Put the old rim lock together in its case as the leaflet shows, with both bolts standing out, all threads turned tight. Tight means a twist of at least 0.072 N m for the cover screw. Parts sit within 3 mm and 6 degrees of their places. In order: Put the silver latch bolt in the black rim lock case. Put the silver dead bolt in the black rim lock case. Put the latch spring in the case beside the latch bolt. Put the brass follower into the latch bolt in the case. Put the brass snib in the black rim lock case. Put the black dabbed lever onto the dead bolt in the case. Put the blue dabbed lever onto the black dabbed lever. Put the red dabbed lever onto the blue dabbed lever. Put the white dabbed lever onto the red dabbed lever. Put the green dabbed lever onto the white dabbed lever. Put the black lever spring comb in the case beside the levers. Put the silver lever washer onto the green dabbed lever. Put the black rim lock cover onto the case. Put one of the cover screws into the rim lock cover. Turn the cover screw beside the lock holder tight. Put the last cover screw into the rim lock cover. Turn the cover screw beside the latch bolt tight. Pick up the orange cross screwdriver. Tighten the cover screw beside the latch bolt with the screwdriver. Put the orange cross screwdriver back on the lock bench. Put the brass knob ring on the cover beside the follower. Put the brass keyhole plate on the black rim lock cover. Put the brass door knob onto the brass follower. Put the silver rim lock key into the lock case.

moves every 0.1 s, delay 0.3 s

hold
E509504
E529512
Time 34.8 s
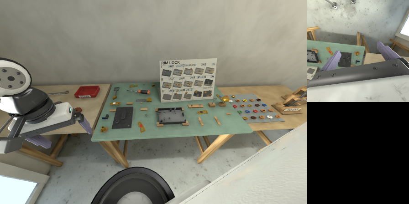C545 R429581288501600500409501459110e420543201 E477545

E550520
E557523
E544517
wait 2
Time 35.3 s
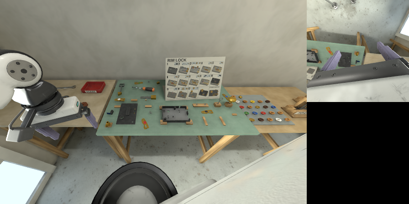C548 R438579298501600500404501473110e417541213 E485548

hold
hold
hold
hold
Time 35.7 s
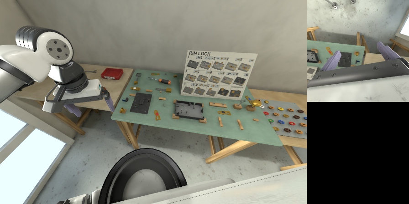C550 R445579304501600500402501481110e416541221 E490550

B501500499
B506504491
B516510476
B529517458
B540523444
B547526434
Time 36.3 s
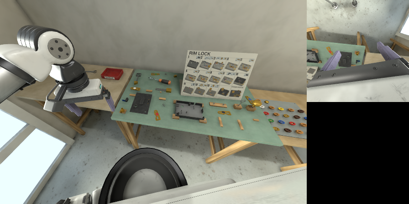C550 R445578304501600500402500482110e415541222 E490550

B549528430
B548527431
B543524439
B535519450
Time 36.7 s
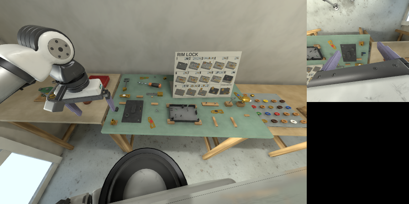C550 R445579304501600500402501482110e416541221 E490550

B523513466
B510506484
hold
hold
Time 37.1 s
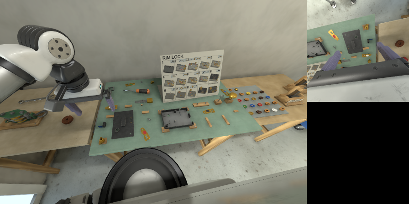C550 R445579304501600499402501482110e416540220 E490550

hold
hold
hold
hold
